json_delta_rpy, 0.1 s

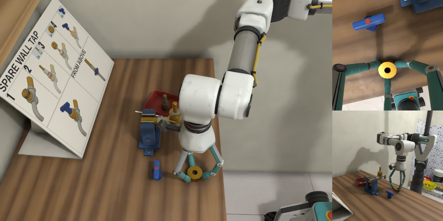R 612 43 14, 0 0 -100, -70 -71 0, 35, tips 0 -25 199, 21 12 199, -20 12 199. Base. Camera 634 507 777, 6 -67 -74, -100 -5 -4

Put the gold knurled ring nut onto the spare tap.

{"arm": {"position": {"x": 0.2, "y": 0.9, "z": 1.6}, "grip": 0.12, "thumb": {"thumb_x": 0.0, "thumb_y": 2.2, "thumb_z": -0.2}, "index": {"index_x": -2.7, "index_y": -0.5, "index_z": -0.2}, "middle": {"middle_x": 2.1, "middle_y": -0.3, "middle_z": -0.1}}}
